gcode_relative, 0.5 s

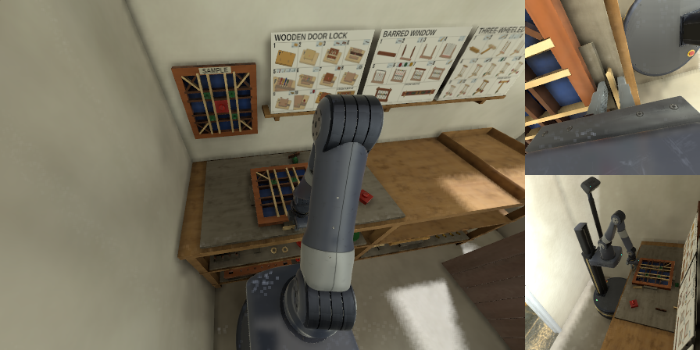R 347 -58 48, 0 -1 -100, -100 1 0, 20. Base. Head -8 48. Camera 19 142 769, 66 -10 -74, -15 -99 0

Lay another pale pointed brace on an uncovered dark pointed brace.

G91 G1 X-0.5 Y0.4 Z-0.2 A0.0 B0.0 C0.0 S0.3
